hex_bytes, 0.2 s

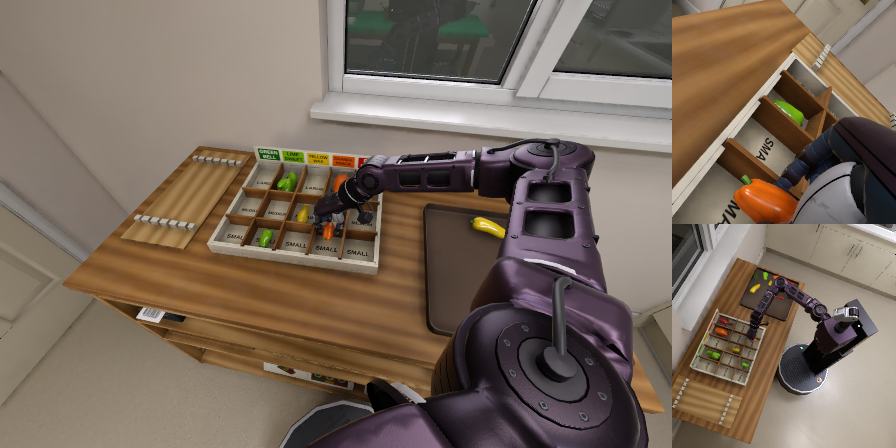R -20 495 413, 0 100 0, -98 0 19, 13, tips 13 21 105, 13 56 106, 6 38 53, -8 35 47, -18 34 43. Base. Head -34 49. Camera 582, 0 75 66, 100 0 0

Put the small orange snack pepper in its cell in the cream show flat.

82082780A7FF7FF7D0FFB800800800800800800800800800800800800800800800800800800800800
